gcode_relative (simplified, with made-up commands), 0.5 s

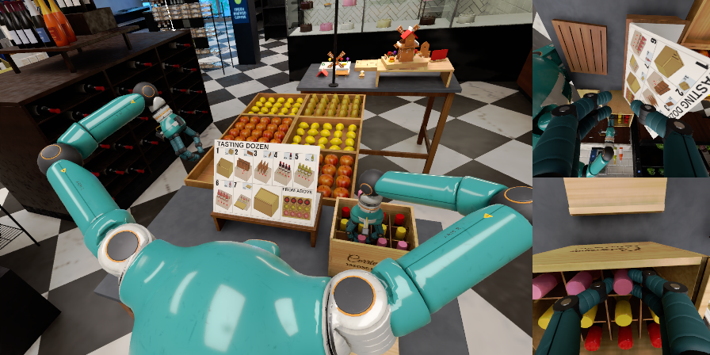R 391 -246 188, 2 1 -100, -2 100 1, 16, tips 0 -17 145, 12 17 146, -12 17 147. L 435 316 427, 1 -49 -87, 100 1 1, 26, tips 0 22 146, 12 -21 147, -12 -21 147. Base. Camera -211 -205 902, 73 31 -61, 31 -94 -11

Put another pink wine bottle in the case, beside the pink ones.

T1 G91 G1 X0.1 Y0.0 Z-1.1 A0.0 B0.0 C0.0 S23.7
T1 M100 (thumb) 0.0 -28.7 13.4
T1 M100 (index) 0.0 22.9 9.2
T1 M100 (middle) 0.0 24.9 9.3
T2 G91 G1 X0.0 Y0.0 Z0.0 A0.0 B0.0 C0.0 S25.9
